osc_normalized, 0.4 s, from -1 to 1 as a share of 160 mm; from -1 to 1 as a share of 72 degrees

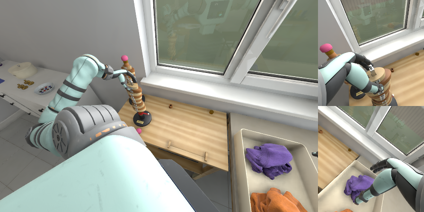R 461 -198 304, -10 18 -98, 87 50 0, 77, tips 12 -5 105, 18 84 105, 4 84 105. L 224 495 325, 27 -43 -86, -85 -53 0, 51, tips 12 -8 104, 18 -71 105, 3 -71 105. Base. Head 51 49. Camera 70 61 678, 37 51 -78, 77 -63 -4

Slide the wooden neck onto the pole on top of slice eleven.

[0.000, 0.000, 0.000, 0.000, 0.000, 0.000, -0.91, 0.000, 0.000, 0.000, 0.000, 0.000, 0.000, 0.000, 0.000, 0.000, -0.040, 0.078, 0.208, 0.031, 0.018, -0.061, -0.27, 0.000, 0.000, 0.000, 0.000, 0.000, 0.000, 0.000, 0.000, 0.000, 0.000, 0.000, 0.000, 0.000, 0.000]
